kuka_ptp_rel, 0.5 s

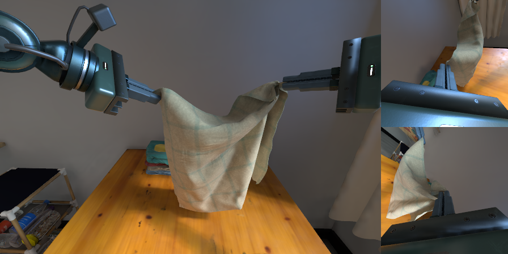R joints 95 76 -56 117 -67 43 -68, 452 -202 1207, 65 74 -18, 40 -14 90, 2. L joints 163 45 -134 117 -50 23 -34, 459 79 1178, 61 -67 -43, -74 -29 -61, 2. Torso joints 279. Base. Head 0 22. Camera 122 0 1245, 93 0 -37, 0 -100 0

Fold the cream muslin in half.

R: PTP_REL {A1 -7.42, A2 1.77, A3 -2.60, A4 1.39, A5 11.09, A6 -5.84, A7 2.72}
R: GRIP(3.0)
L: PTP_REL {A1 -2.38, A2 -1.53, A3 10.15, A4 -6.32, A5 -5.78, A6 13.45, A7 4.93}
L: GRIP(2.9)
SET_torso({t1 1.1})
